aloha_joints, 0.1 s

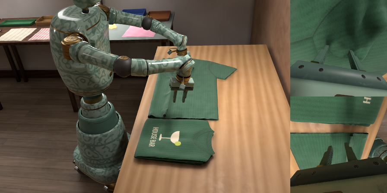R joints 91 30 -94 56 129 -110 136, 584 -269 113, -18 0 -98, -95 -27 17, 36. L joints 75 29 -82 71 96 -87 38, 584 180 23, 11 -7 -99, 51 86 -1, 60. Torso joints 317. Base. Camera 706 -1519 993, -19 81 -56, 98 17 -10
[1.303, 0.500, -1.431, 1.244, 1.673, -1.519, 0.666, 0.55, 1.596, 0.519, -1.636, 0.982, 2.257, -1.915, 2.381, 0.33, 0.317, 0.000, 0.000, 0.000]

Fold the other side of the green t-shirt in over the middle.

[1.320, 0.414, -1.425, 1.107, 1.691, -1.538, 0.619, 0.52, 1.596, 0.519, -1.636, 0.982, 2.258, -1.915, 2.380, 0.33, 0.317, 0.000, 0.000, 0.000]
